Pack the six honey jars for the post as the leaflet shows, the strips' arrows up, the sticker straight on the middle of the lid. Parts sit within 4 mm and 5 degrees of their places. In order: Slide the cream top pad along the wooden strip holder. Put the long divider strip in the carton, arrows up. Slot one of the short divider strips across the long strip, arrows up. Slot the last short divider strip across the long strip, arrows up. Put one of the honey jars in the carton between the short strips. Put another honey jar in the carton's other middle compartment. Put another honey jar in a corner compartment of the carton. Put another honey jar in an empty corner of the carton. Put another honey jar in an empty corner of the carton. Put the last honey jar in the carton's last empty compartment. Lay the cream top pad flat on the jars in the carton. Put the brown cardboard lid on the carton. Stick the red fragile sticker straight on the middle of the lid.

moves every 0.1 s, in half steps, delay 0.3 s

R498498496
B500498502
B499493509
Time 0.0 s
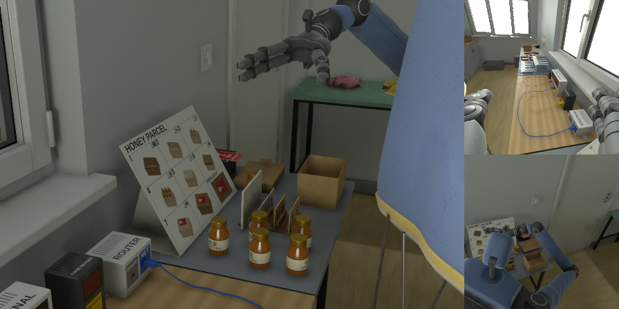C520 R526552531453530417413501550152t500408677i515590678m485590678e656587619

B497485517
B496478526
B495471534
B494464541
B494459548
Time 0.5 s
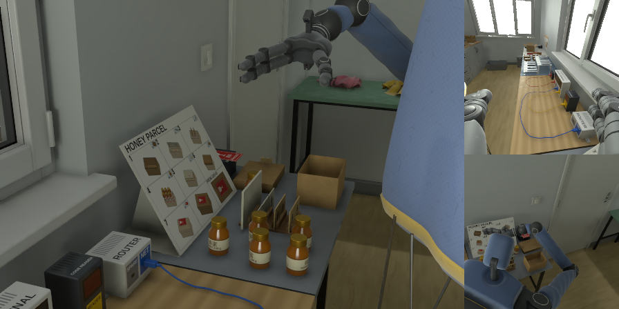C520 R528552527456530415411501547152t500408677i515590678m485590678e655587620

B493454554
B492449559
B492446563
B492443566
R498500498 B492441568
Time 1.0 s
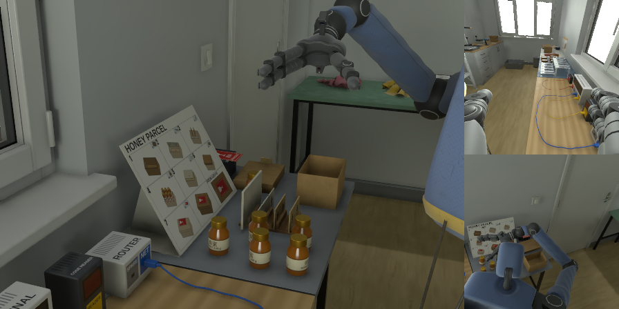C520 R539552514472530409405501530152t500408677i515590678m485590678e648587628

B492440569
B492441568
B492442567
B493444565
B493447562
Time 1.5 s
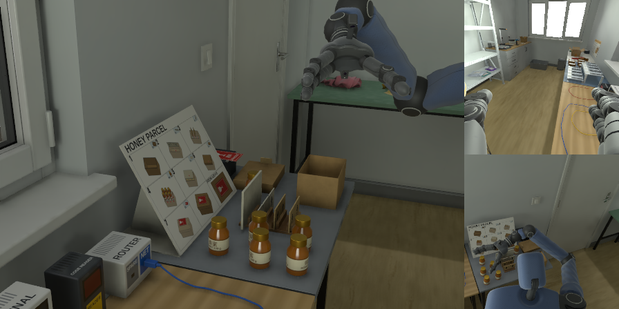C520 R560552499496530405400501504152t500408677i515590678m485590678e635587636

B493451557
B493456551
B494461545
B495467538
B496474531
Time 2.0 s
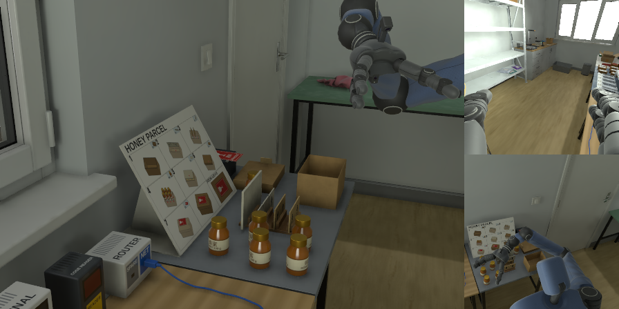C520 R581552490519530406402501480152t500408677i515590678m485590678e621587641

B496481523
B497488514
hold
hold
hold
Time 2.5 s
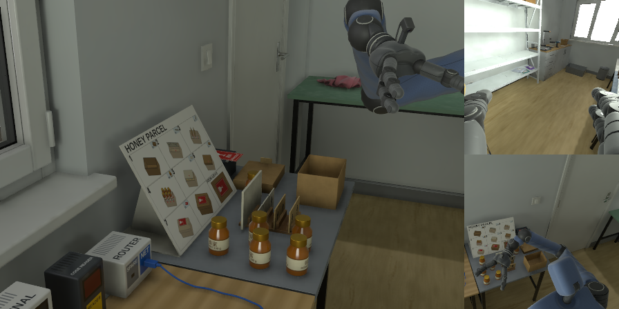C520 R592552487530530409405501469152t500408677i515590678m485590678e613587642

R496502500500500504500t500508500i500492500m500492500
R492506503499498510500t500512500i500488500m500488500
R481514506498496520500t500511500i500489500m500489500
R471520507497496528500t500509499i500490499m500490499
R465524508496494534500t500507499i500489499m500489499
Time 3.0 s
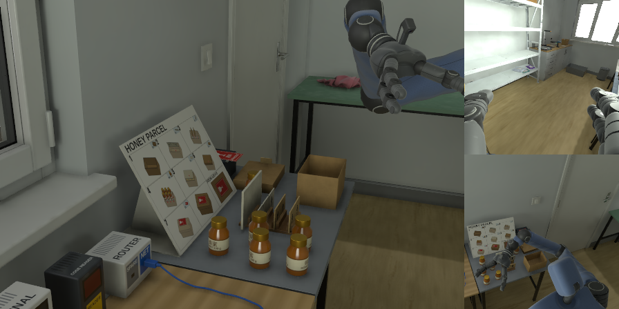C520 R592552487530530410405498468150t500413677i515585679m485585679e613587642

R463528510496494536500t500506500i500489500m500489500
R460528512496494536500t500506500i500488500m500488500
R460526516496494536500t500507500i500488500m500488500
R460528517498494536500t500508500i500488500m500488500
R459528519498494536500t500508500i500488500m500488500
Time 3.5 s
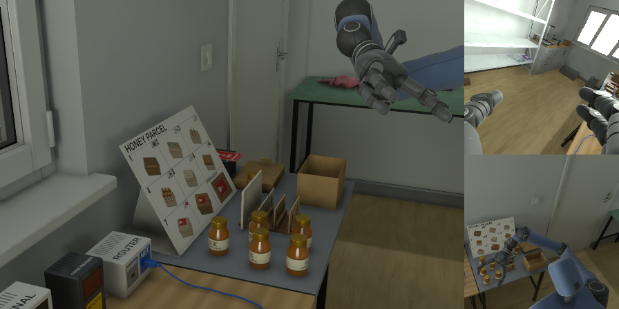C520 R582559490525535410412470464118t500427677i515567678m485567678e613584646

R459528523498492536500t500509500i500488500m500488500
R459528525498492536500t500509500i500488500m500488500
R459526525500492536500t500509500i500488500m500488500
R461528528500494534500t500510500i500488500m500488500
R460526530500492534500t500510500i500488500m500488500
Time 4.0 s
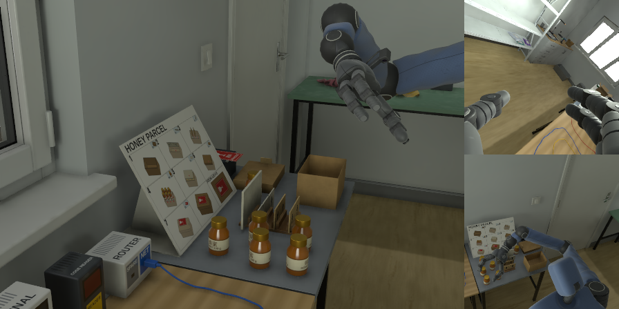C520 R570567496519539410430441459087t500439677i515549678m485549678e615579652

R460526532502492536500t500511500i500488500m500488500
R462526532502492536500t500512500i500488500m500488500
R462526534502490534500t500512500i500488500m500488500
R464526536502490534500t500512500i500495500m500495500e511474525
R464526536504490535500t500512500i500495500m500495500
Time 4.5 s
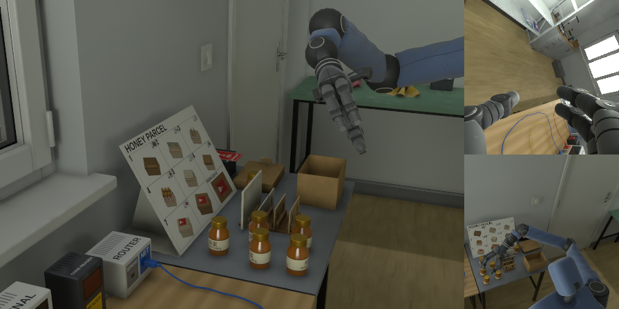C520 R559575505512544411458421455054t500454677i515531678m485531678e618575657

R463524540504490535500t500513500i500496500m500496500
R465524540504490535500t500508500i500499500m500499500
R465526542506490535500t500505498i500494498m500494498
R467526544506490535500t500503500i500499500m500499500
R467524544506488535500t500505499i500497499m500497499
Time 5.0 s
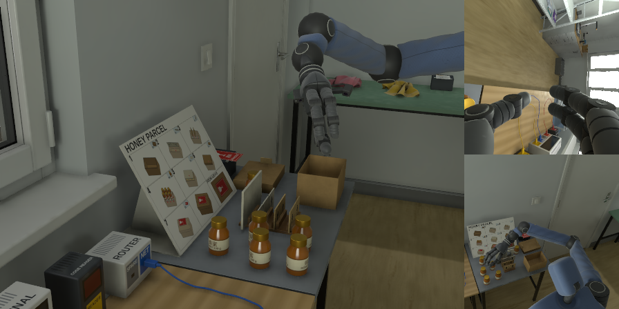C520 R548583517505549413491413451025t500473677i515521678m485521678e621568663

R466526546508488535500t500510497i500494498m500494498
R468526549508488533500t500501501i500501501m500501501
R470528551508488533500t500501500i500499500m500499500
R470528551510486533500t500496502i500504502m500504502
R472530553510486533500
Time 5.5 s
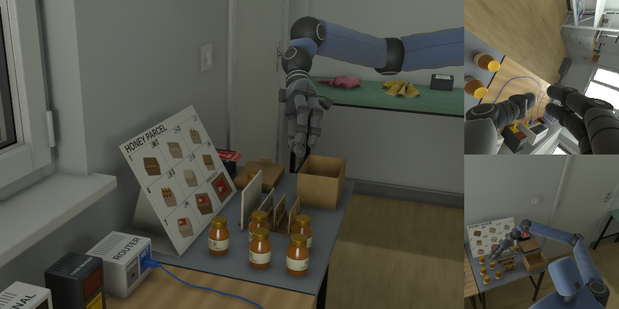C520 R538591530498554416525419447011t500482675i515516676m485516676e624563669

R472530553510486531500e516478520
R473530555510486531500i500501500m500501500e514474520
R473530559512486532500
R475534560512486532500
R477534560512484532500
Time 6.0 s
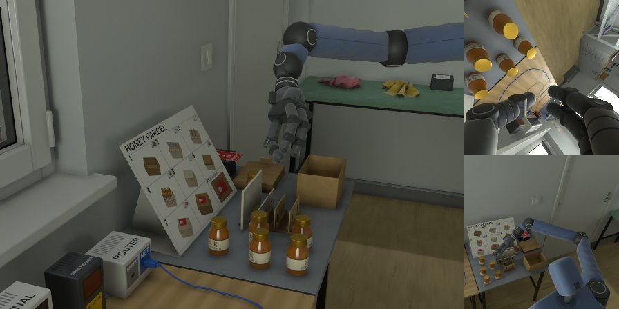C520 R529600546491559420556436446018t500479676i515519678m485519678e628558675

R479534562513484530500
R481536562515484530500
R481540564515484530500
R480540566515484530500
R482540566517482528500
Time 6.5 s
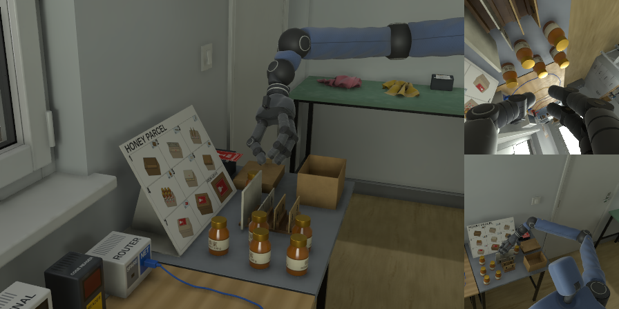C520 R522610564484564425579462451018t500479677i515520678m485520678e633553680

R485536561515484526500
R487534557513486524500
R493526541510490517500
R495512524507494511500
R497504508
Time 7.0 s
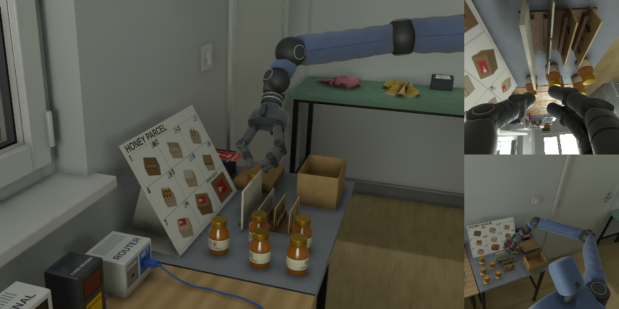C520 R517621583478569431592492462018t500479677i515520678m485520678e637550683

R500500500
R500498496502500500500
hold
R500498496
R497504490
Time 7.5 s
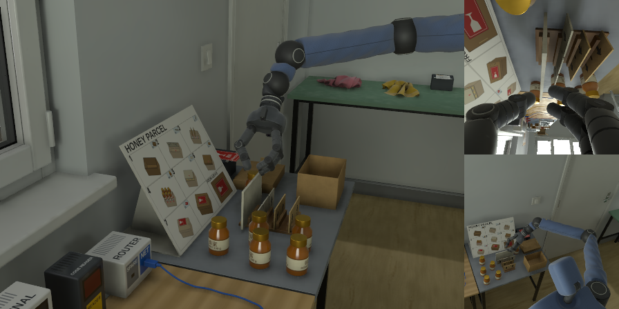C520 R516625588476570433594500466018t500479677i515520678m485520678e639549685

R494510481500498500500
R496520481
R497528488e491510491
R500532496
R502532498
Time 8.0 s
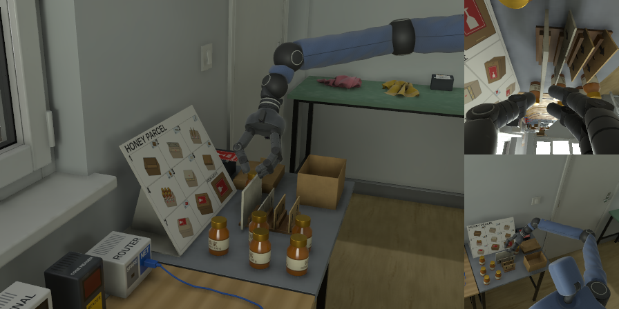C520 R515627585477571433594500467018t500479677i515520678m485520678e637550683

R502530498
R500520498
R500510496
hold
hold
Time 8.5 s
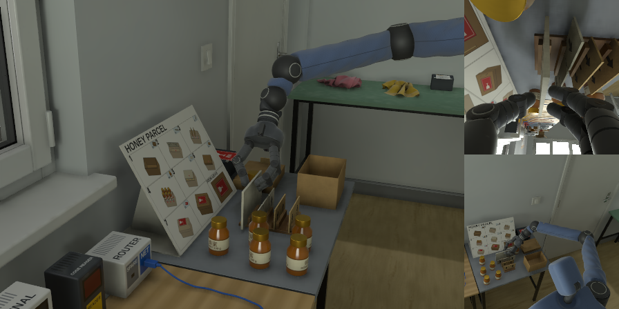C520 R514636585477571433594500467018t500479677i515520678m485520678e636553682

R502496498t500504500i500496500m500496500
Rt500505500i500495500m500495500
Rt500505500i500495500m500495500
Rt500505500i500495500m500495500
Rt500505500i500495500m500495500
Rt500505500i500495500m500495500
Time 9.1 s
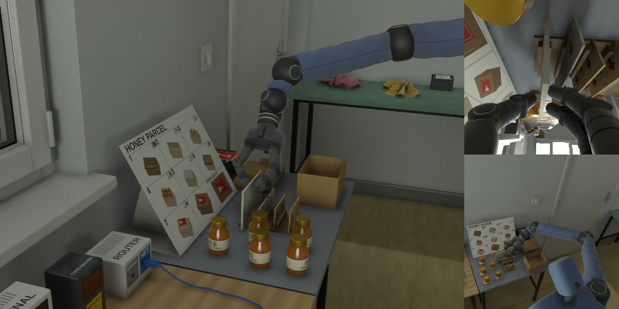C520 R514637585477571433594500467013t500482677i515517678m485517678e636554682

Rt500500499i500498500m500498500
Rt500503498i500497498m500497498
Rt500507496i500494497m500495497
Rt500511496i500493497m500493497
hold
hold
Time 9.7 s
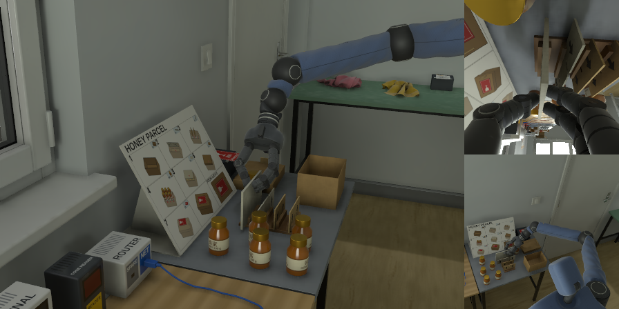C520 R514637585477571433594500467003t500486677i515512679m485512678e636554682

hold
Ri500493497
hold
R502496496
R503494494
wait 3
R497498490
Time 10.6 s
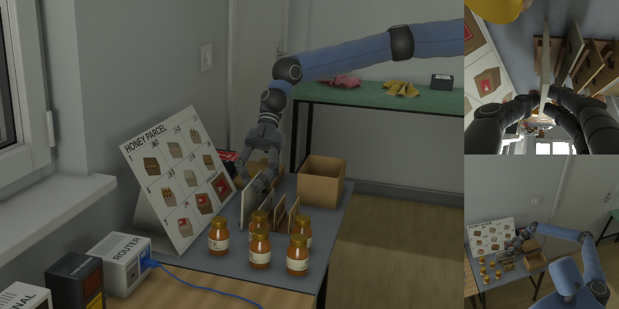C520 R515636585477571433594500467001t500488676i515511678m485512678e636554682

R494496481
R493494471
R492496467
R490498465
R490498467
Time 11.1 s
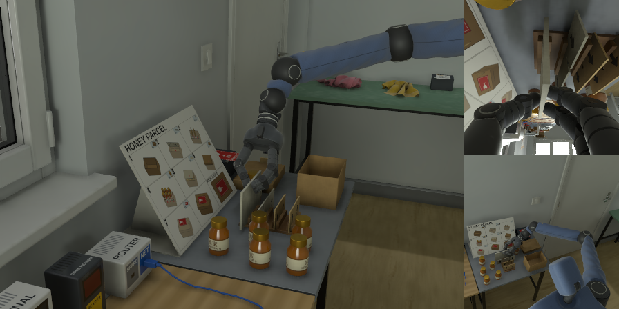C520 R514636582477571433594500467001t500488676i515511678m485511678e635554681

R493498471
R494500479
hold
R500498496
hold
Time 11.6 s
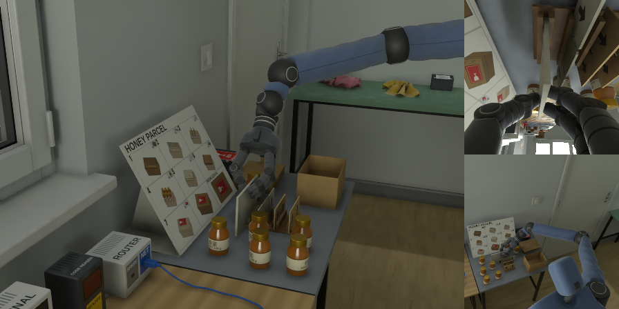C520 R511636574477571433594500467001t500488676i515511678m485512678e630555677

hold
Rt500506497i500495498m500494498
Rt500502499i500498499m500498499
Rt500499500i500501500m500501500
Rt500498500i500502500m500502500
Rt500497500i500503500m500503500
Rt500496500i500504500m500504500
Rt500494500i500506500m500506500
hold
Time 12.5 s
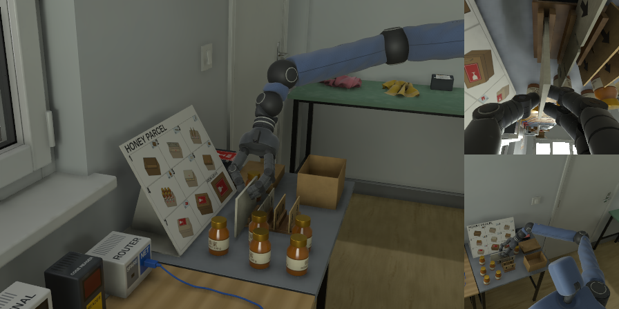C520 R511636573477571433594500467005t500485676i515513678m485513678e629556676

hold
hold
R500496496
R500486496
R500470498t500502500i500498500m500498500
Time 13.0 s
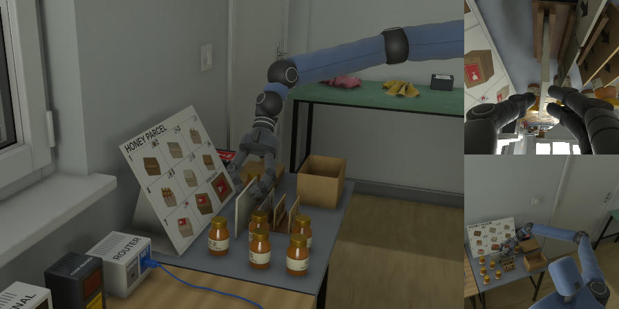C520 R511636573477571433594500467017t500479676i515519678m485519678e630556676

R502446498502500500500t500503499i500498499m500497499
R504426500504500498500t500502500i500498500m500498500
R506422505508498497500t500502499i500498499m500498499
R511432509513498493500t500499500i500501500m500501500e482434498
R517454514521498488500t500502499i500498499m500498499
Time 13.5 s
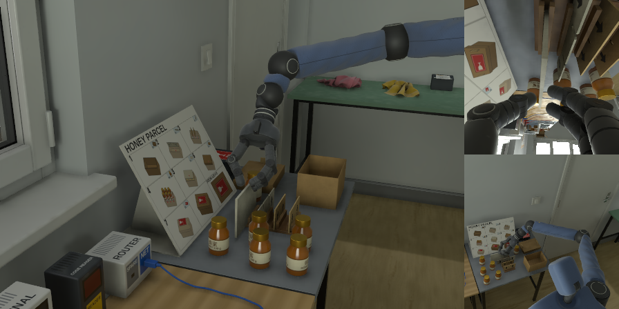C520 R511628573476571434594500467014t500481676i515518678m485518678e630553677

R522476521528498487500t500505499i500496499m500496499
R524496523530498485500t500508497i500494498m500493498
R525506525532498486500
R525510525534498484500t500496502i500503501m500503501
R526512523534498484500t500493503
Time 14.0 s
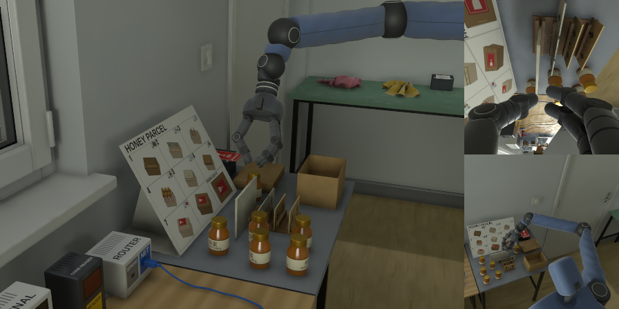C520 R515616578483583447595498467008t500485675i515515677m485515677e626535676

R526512523534498484500i500504502m500505502
R528514523534496484500e454440446
R526522523534496484500e453428438
R522530523532498486500e453438434
R518548516525500489500e457454437
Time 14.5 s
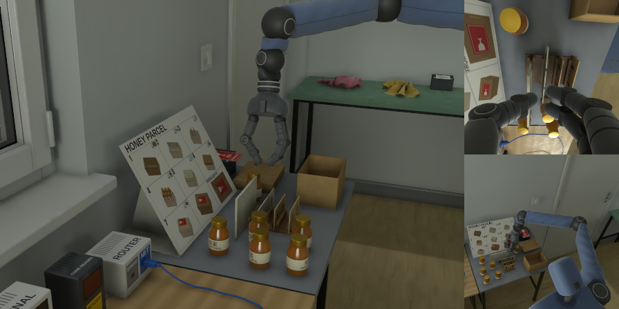C520 R522620586497597474594494468012t500482676i515516678m485516678e616522668

R515556512519500492500e464468446
R509550507e474492463
R504530500504500498500
R502512498
R502502496
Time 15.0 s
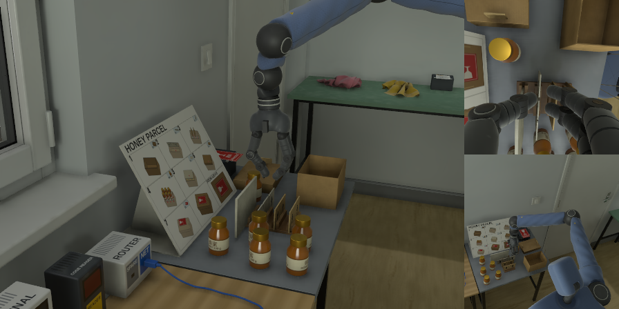C520 R528633592508600496594491467013t500482676i515517678m485516678e605507652

hold
hold
R500510496
R500522496
R500528498
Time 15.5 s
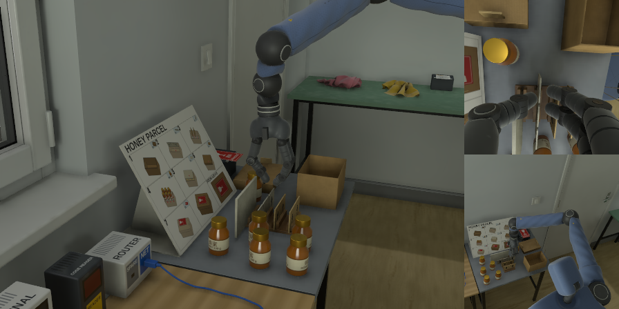C520 R528636593508600497594491467013t500481676i515517678m485516678e604507651

R500530498
R500528496
R500520498
R502508498
hold
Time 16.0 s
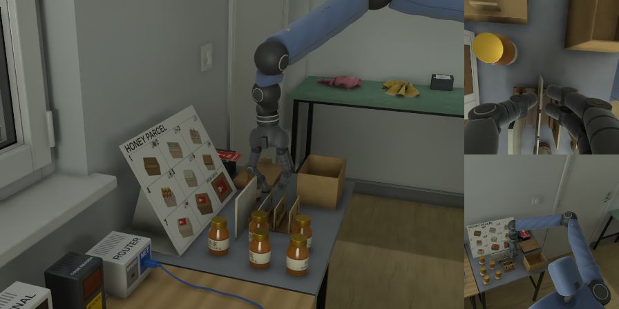C520 R528643592508600497594491467013t500481676i515517678m485516678e603512650

R502498498
Rt500503500i500496500m500496500
Rt500504500i500495500m500495500
Rt500504500i500495500m500495500
Rt500504500i500495500m500495500
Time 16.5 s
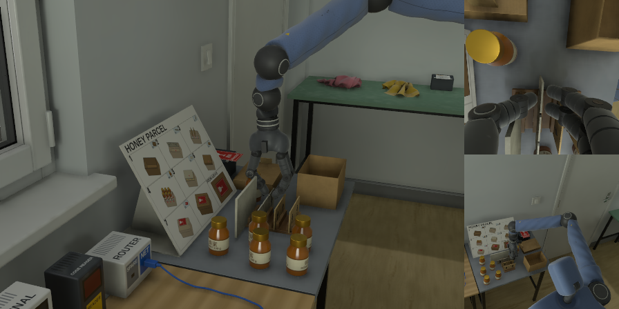C520 R528645592508600497594491467013t500482676i515517678m485516678e603514650

Rt500504500i500495500m500495500
Rt500504500i500495500m500495500
Rt500502499i500498499m500498499
Rt500508496i500495497m500494497
Rt500513493i500491495m500490495
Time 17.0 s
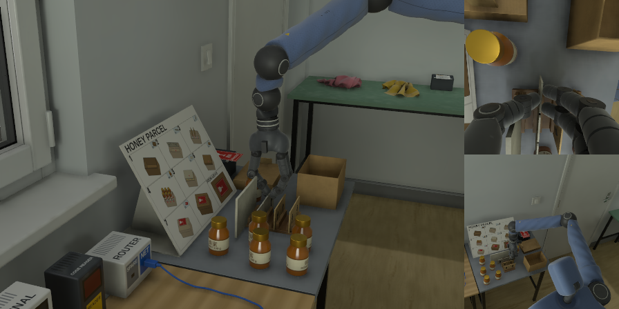C520 R528645592508600497594491467001t500487677i515510678m485510678e603514650

Rt500514493i500490495m500489495
Rt500514494i500489496m500489495
hold
hold
R500484498
R500466498
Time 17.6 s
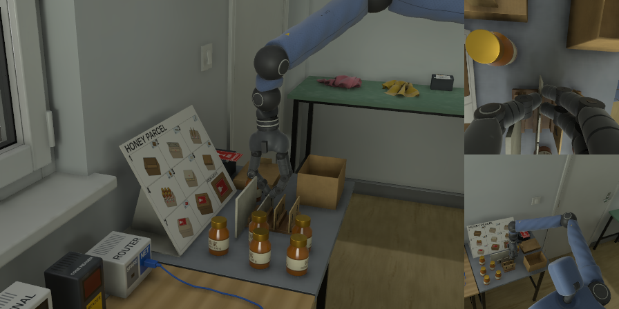C520 R528645592508600497594491467000t500489676i515509678m485509678e602514650

R500442498
R500422498
R504406500e515442506
R513400508500502500500
R528410521500504500500e535444528
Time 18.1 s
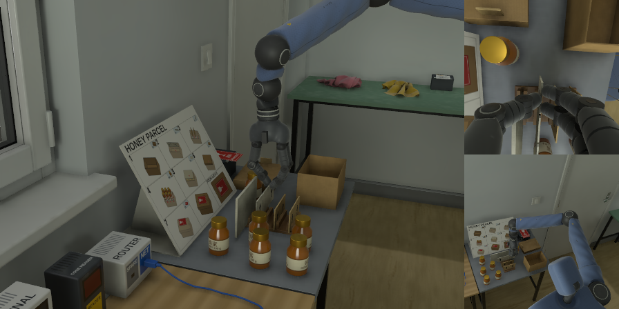C520 R527636593508600497594492467000t500489676i515509678m485509678e604510651

R546430540500506500500e546432534
R562454555498510498500e557446547
R571476565498512500500e567478566
R575492569500510500500
R577496569500510500500
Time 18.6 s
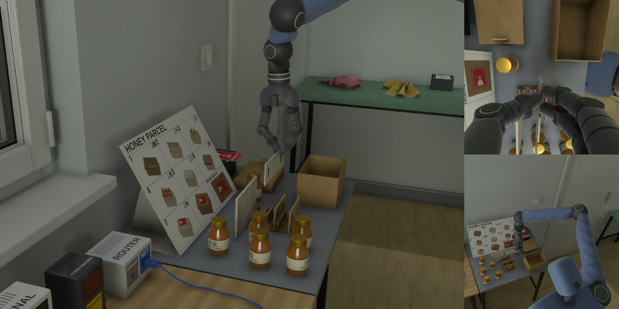C520 R535614600507600497593493463000t500489676i515509678m485509678e613491657

R577498567500512500500
R577498567500512500500e579504564
R577498567500510498500e578504557
R575498567500510498500e580508556
R569504562500510500500e579512551
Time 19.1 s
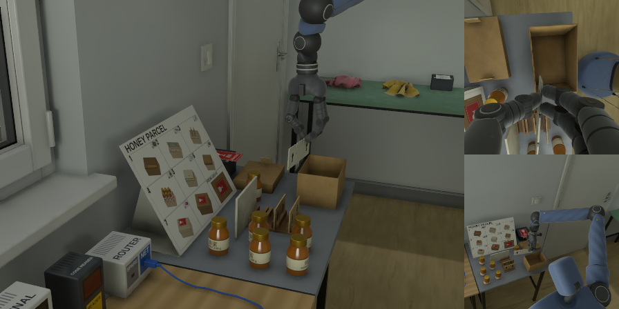C520 R556612619505600495588493453000t500489676i515509678m485509678e635488677

R560512553500508500500e569516544
R539520533500506500500e539518527
R517522512
R506514501
R502502498500500498500
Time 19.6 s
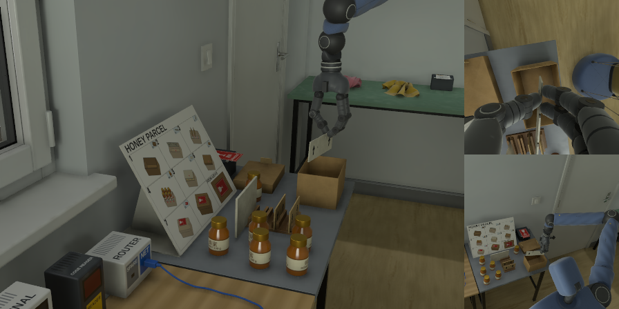C520 R575614636504600494584494446000t500489676i515509678m485509678e657490692

hold
hold
R505502494502500496500
R507510491503500494500
R503524490502500496500
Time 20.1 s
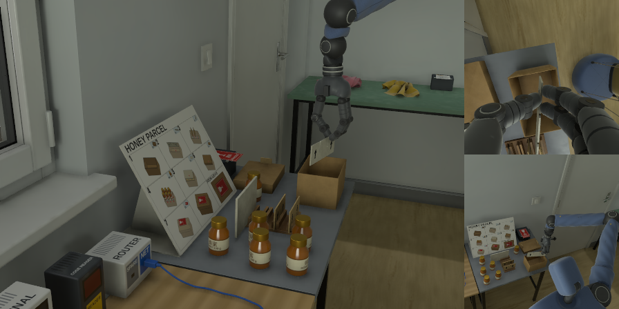C520 R576617637505600494583493445000t500489676i515509678m485509678e659492693

R501534494
R500532498500496500500
R498526502500490500500
R494524503500480500500
R490526501500474500500
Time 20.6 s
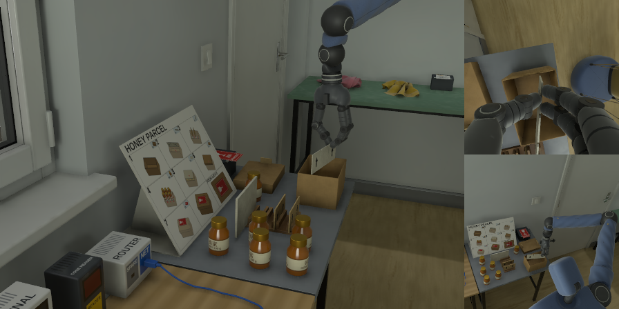C520 R577624636508600496583491445000t500489676i515509678m485509678e655494692

R490524501500474502500
R492526501502478502500e483510492
R498536500502486502500e485516494
R500544498502492502500e490528501
R502542498e494530503
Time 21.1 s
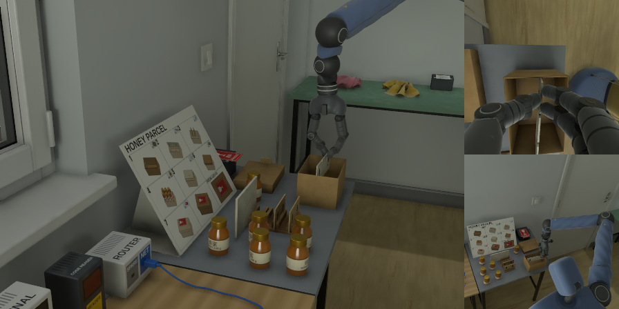C520 R574632637508600497593491463000t500489676i515509678m485509678e651498690

R502534498500500502500e494524501
R500524498
R500518496t500510495i500492496m500492496
Rt500503499i500497499m500497499
Rt500499500i500501500m500501500
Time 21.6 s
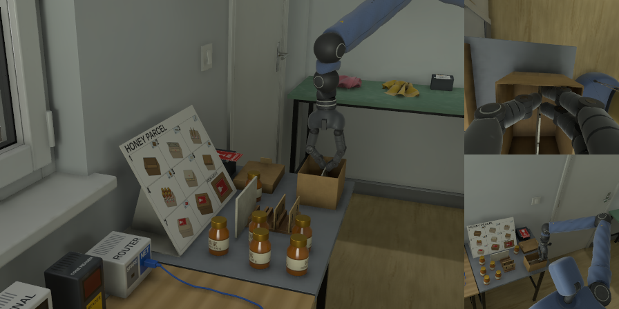C520 R574643638507600498594492468000t500489676i515509678m485509678e647503690

Rt500498500i500502500m500502500
Rt500498500i500503500m500503500
hold
Rt500499500
Ri500502500m500502500
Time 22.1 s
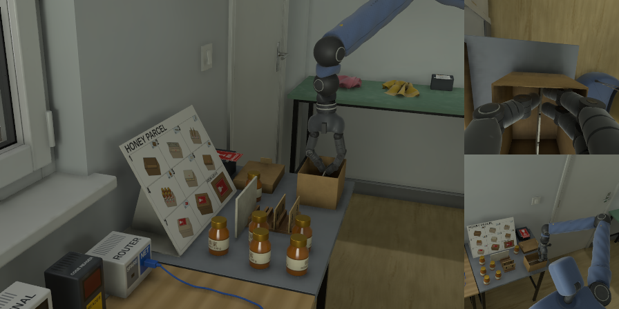C520 R574645638507600498594493468002t500486676i515511678m485511678e647505690

Ri500502500m500502500
hold
hold
Rt500499500
hold
